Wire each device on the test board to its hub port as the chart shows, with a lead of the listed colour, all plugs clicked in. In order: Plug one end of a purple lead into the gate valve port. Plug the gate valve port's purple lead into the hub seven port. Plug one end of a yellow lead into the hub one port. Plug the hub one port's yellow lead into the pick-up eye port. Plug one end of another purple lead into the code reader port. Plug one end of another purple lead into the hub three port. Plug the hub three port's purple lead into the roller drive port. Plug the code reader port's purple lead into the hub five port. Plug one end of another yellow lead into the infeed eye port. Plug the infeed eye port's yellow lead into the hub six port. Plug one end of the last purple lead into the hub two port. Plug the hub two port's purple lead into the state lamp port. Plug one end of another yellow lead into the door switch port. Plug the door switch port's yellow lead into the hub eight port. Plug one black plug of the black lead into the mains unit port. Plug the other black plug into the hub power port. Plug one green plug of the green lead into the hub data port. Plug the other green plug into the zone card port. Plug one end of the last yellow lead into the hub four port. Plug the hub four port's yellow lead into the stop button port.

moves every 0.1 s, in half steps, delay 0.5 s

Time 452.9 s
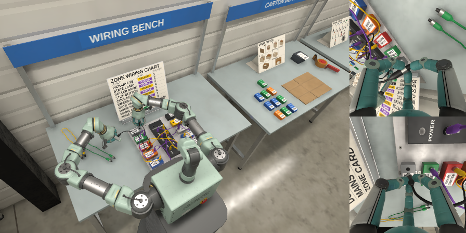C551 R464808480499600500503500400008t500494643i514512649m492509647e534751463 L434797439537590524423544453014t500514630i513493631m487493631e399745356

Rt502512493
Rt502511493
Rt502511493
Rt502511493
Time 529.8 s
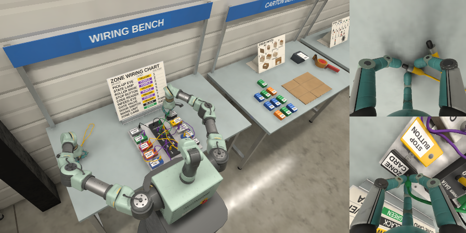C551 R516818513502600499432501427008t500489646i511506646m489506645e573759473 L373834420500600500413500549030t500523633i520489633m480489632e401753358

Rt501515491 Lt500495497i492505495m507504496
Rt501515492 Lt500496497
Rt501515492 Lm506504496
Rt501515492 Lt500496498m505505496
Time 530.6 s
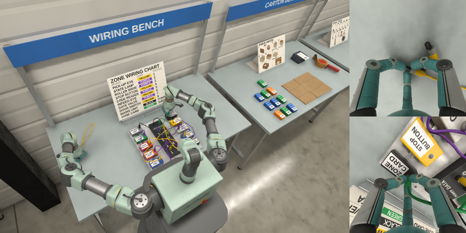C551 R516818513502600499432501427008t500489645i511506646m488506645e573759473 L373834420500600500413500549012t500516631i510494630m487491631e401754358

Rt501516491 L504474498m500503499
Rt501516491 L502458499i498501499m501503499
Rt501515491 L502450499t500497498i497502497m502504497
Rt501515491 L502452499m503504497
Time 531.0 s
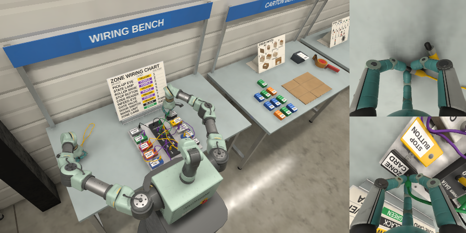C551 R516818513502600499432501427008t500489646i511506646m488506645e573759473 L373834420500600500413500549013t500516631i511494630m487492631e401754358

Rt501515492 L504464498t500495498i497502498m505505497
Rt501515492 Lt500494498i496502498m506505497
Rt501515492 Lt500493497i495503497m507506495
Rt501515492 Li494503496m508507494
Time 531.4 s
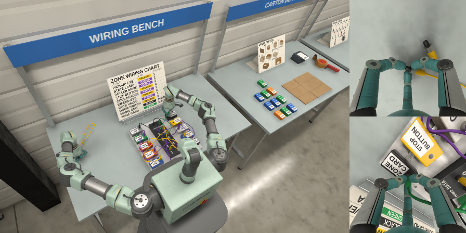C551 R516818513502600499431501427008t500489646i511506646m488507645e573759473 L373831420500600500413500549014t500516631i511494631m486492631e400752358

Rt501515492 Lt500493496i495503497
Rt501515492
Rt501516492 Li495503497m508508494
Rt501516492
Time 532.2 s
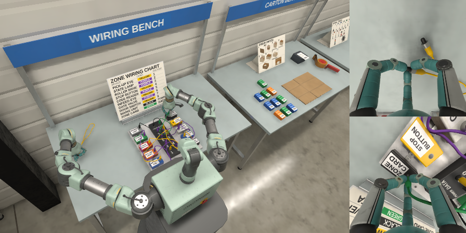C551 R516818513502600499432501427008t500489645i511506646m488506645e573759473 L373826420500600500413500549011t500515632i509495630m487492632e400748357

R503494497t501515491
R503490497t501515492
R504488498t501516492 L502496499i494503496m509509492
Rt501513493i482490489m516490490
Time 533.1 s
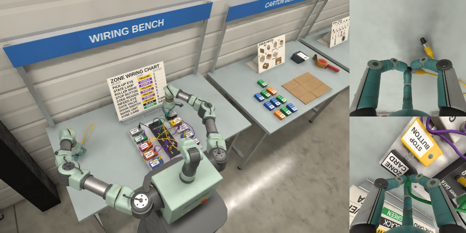C551 R516817513503600499432501427008t500489646i510506646m488507645e573758473 L373826421500600500413500549011t500515632i509495629m487492632e400748357

Rt501515491
Rt501515491
Rt501512494i484490490m515491491 L503496497500502500500
Rt500504498i494497497m505497497 L506490498502506499500
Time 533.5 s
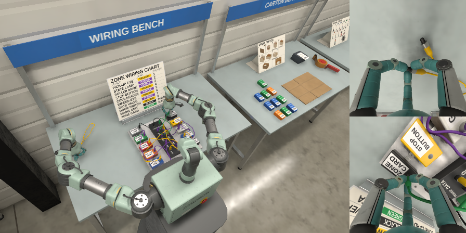C551 R516817513503600499432501427008t500489646i510506646m488507646e573758473 L373826421500600500413500549011t500515632i508495629m487492632e400748357

Rt500499500i501500500m499500500 L511480500506514493500
Rt500498500i502501500m498501500 L522454502515530483500
Rt500497500i502501500m498501500 L533428506526550470500i495503497
Rt500496499i503502499m497502499 L545404509539568462500
Rt500493500i505503500m495503500 L556394516550580458500
R501498497t500494500 L573400520559584458500
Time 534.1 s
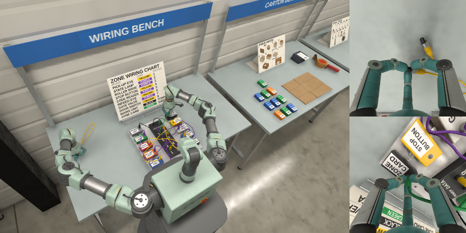C551 R516817513502600499431501427010t500489646i511507647m487507646e573758473 L374825421500600500414500550011t500515632i508495629m487492632e400748356

R501494497i503502500m498501501 L588416524564586461500
R501482497 L605434528572582466500
R502468499t500499500 L613450531576576469500
R504452498 L605460530574564474500i496503497
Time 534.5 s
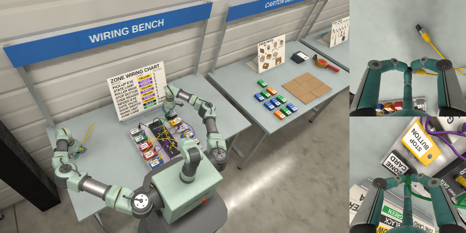C551 R516816513502600499431501427017t500485646i514508647m484509646e573757473 L379815422516598511429504571011t500515632i508495630m487492632e398745350

R503438497 L591470525563552480500
R503422497 L563480517546534485500
R500410494500496500500 L538488508527520491500
R485406485498486505500e481452501 L519492503
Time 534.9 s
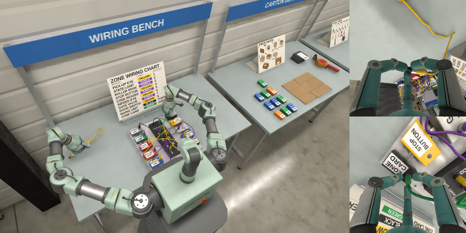C551 R516815513502600499431501427025t500480646i518510647m481511647e573756473 L393802427545585529466486593011t500515632i508495630m487492632e396747345

R464412470495468509500t500496500i504502500m497502500e475458497
R432428446492442518500
R404446425491420525500
R384460407491402532500
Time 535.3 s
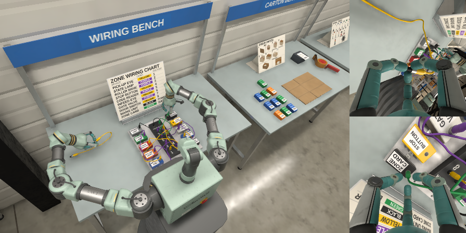C551 R516806513502600499432501427026t500479646i518511647m482510647e573750473 L406798431562568539489459590011t500515632i508495630m487492632e396753342

R372464399494394537500
R368466395498390542500 Li497503498
R368468395501390545500
R368468395507390547500
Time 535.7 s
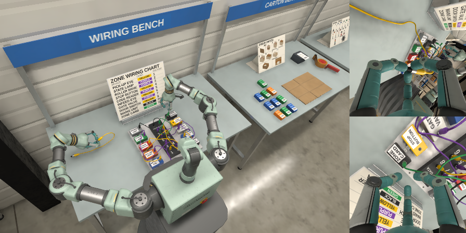C551 R510793508498600496446496416032t500476646i521512647m479512647e570744473 L407797432564566540490456589011t500515632i508495630m487492632e396753342

R368470395510392550500
R368468395515394552500e423526482
R368468395519396555500
R368468395525398559500
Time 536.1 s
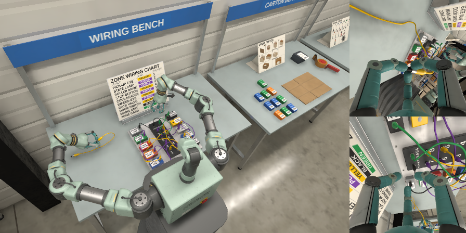C551 R492789495485598489492488401034t500475646i522513647m479512647e565744473 L407797432564566540490456589011t500515632i508495630m487492632e396753342

R368468395527400560500
R368468395531402563500
R368470395536406565500
R368470397539410568500
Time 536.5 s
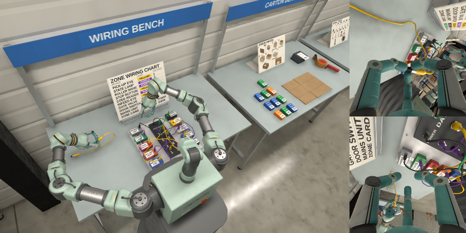C551 R468783477468592478556500417034t500475646i522513647m479512647e552748470 L407797432564566540490456589011t500515632i508495630m487492632e396754342

R368474397542414569500
R375486402544418570500
R385498411545426566500
R413512432537442554500
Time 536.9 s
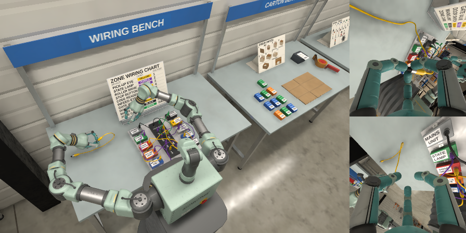C551 R450779463456585471584527453034t500475646i522513647m479512647e542750467 L407797432564566540490456589011t500515632i508495630m487492632e396754342

R440516455528462541500
R470512475514478524500
hold
hold
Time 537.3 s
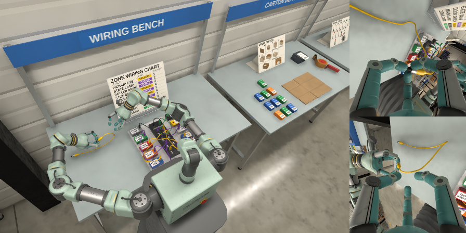C551 R429775447443574463579562502034t500475646i522513647m479512647e529753460 L407797432564566540490456589011t500515632i508495630m487492632e396754342

hold
hold
Lt500492495i498502499m509511491
R504498498
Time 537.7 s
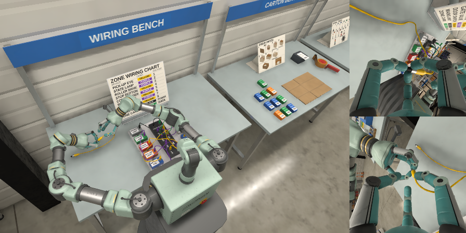C551 R416778438436565459556576533034t500475646i522513647m479512647e522759455 L407797432564566540490456589011t500515632i508495630m487492632e396754342

hold
hold
hold
hold
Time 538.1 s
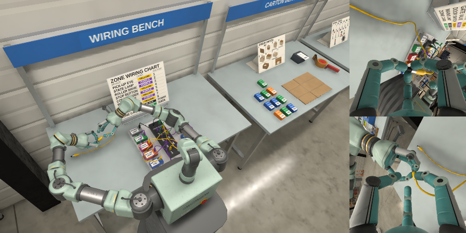C551 R416778437436564458555577534034t500475646i522513647m479512647e522759454 L407797432564566540490456589011t500515632i509495630m487492632e396754342

L506496500
hold
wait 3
R503500497
R500506496501502502500
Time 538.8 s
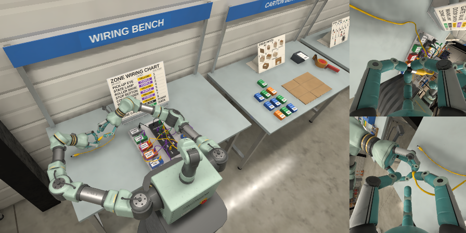C551 R416778437436564458555577534034t500475646i522513647m479512647e522759454 L407797432564566540490456589011t500515632i509495630m486493632e396754342

R494522492500502506500e491530489
R490536487501504508500
R488546486499504509500
R488548486501504508500
R491544489500504506500
R494536492
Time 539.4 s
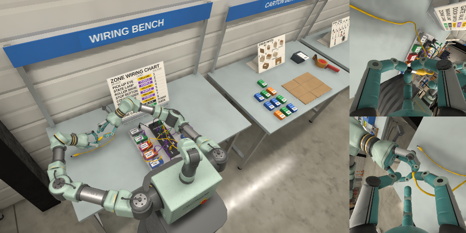C551 R416779437435564458555577534034t500475646i522513647m479512647e522759454 L407797432564566540490456589011t500515632i509495630m486493632e396754342

R498526494
hold
R502506499
hold
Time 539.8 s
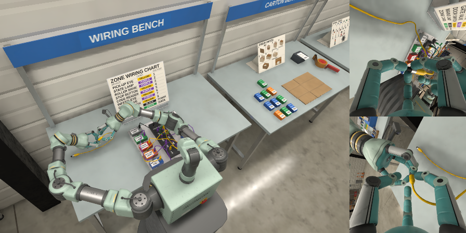C551 R413786435432561460552579533034t500475646i522513647m479512647e522768452 L407797432564566540490456589011t500515632i509495630m486493632e396754342

hold
Rt500503500i496498500m504498500
Rt500504500m505497500
Rt500504500i496497500
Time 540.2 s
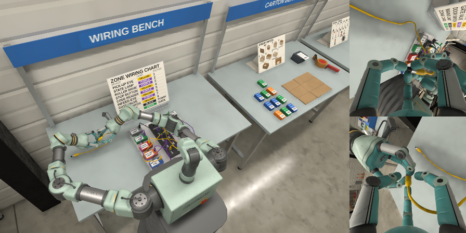C551 R412790435431561461551580532034t500475646i522513647m479512647e522770452 L407797432564566539490456589011t500515632i509495630m486493632e396754342

Rt500504501i496497500m505497500
Rt500504501i496497500m505497500
Rt500505500i495498500m505497500
Rt500506500i495498500m505497500
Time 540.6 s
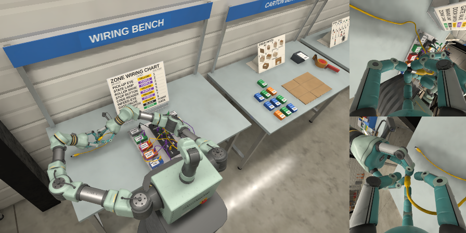C551 R412790435431561461551579532030t500477646i520512647m480512647e522770452 L407797432564566540490456589011t500515632i509495630m486493632e396754342

Rt500506500i495498500m505497500
Rt500505500i495497500m500500499
Rt500501500i495497500m500500499
Rt500507496i492495495m511494494
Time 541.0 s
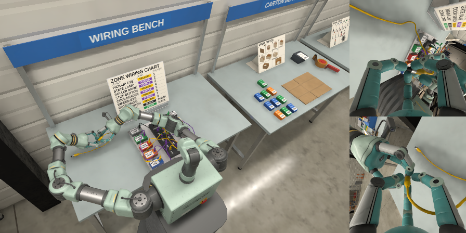C551 R412790435431561461551580532019t500482647i516509647m486508647e522770452 L407797432564566540490456589011t500515632i509495630m486493632e396754342

Rt500512493i487492490m518489490 Li498503498m509510492
Rt500513493i486491490m519489489
Ri486492491
R504496498m517490490
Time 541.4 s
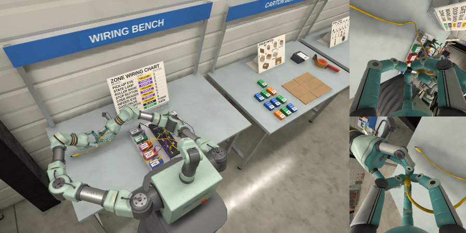C551 R412790435431561461551580532012t500487648i511507648m487507648e522770452 L407797432564566540490456589011t500515632i509495630m486493632e396754342

hold
hold
hold
hold
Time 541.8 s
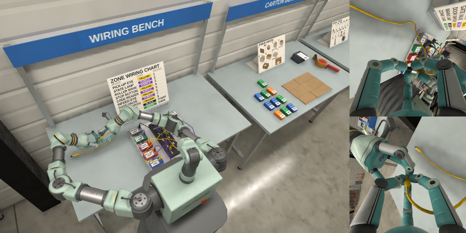C551 R412790435431561461551579532009t500488646i510506646m489507647e522770452 L407797432564566540490456589011t500516632i509496630m486493632e396754342

hold
Lt500496498i499501499m505505496
Lt500501500i499500500m501500500
Lt500502500i501499500m499499500
Lt500503500i503499500m497499500
Lt500503500i504498500m496498500
Lt500506500i508495501m494497500
Li508495501m496497500
Ri485493491m516489490 Lt500502500i506496501
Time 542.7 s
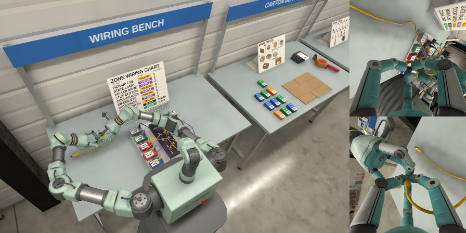C551 R412790435431561461551579532009t500488646i510506646m489507647e522770452 L407797432564566540490456589013t500517632i509495631m486492632e396754342

Li504498501
hold
Li501499501m500500501
hold
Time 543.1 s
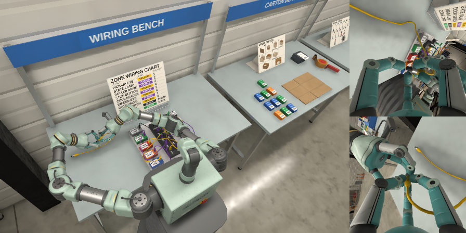C551 R412790435431561461551580532009t500488646i510506646m489507647e522770452 L407797432564566540490456589024t500522632i515492631m481490632e396754342

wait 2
L500496496
L494496492
R512492502 L483494485
R520486507499502498500 L472490479
R542480513492510490500 L469490478501500502500
R570478518482524477500 L475490482
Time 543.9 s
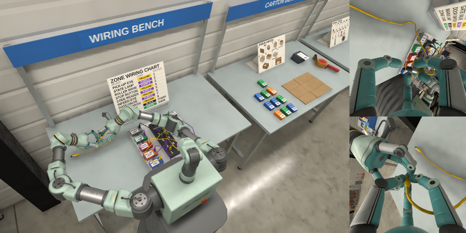C551 R412790435431561461551580532009t500488646i510506646m489507647e522770452 L407797432564566540490456589030t500523632i520489633m480489633e396754342

R602482522468540459500 L489492485496500510500
R627488525455560445500 L505490485486500523500
R643494527448574433500t499514493i483492490m518488489e581482549 L519488483476500540500
R649496525447586429500t499516492i481491488m520486487 L528486480465500558500
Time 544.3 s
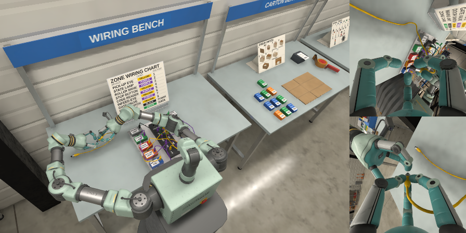C551 R414789436431561461553579531009t500488646i510506646m489507647e523770453 L403797429564566540490456589030t500523632i520489633m480489633e395753341

R653498525449592428500t499517490i479490486m522485485 L536486477457500570500
R653500525453598429500 L538486476453500576500
R653500525456602431500 L536488477453500576500e523408555
R653502525462604434500t499516491 L530488479458500571500
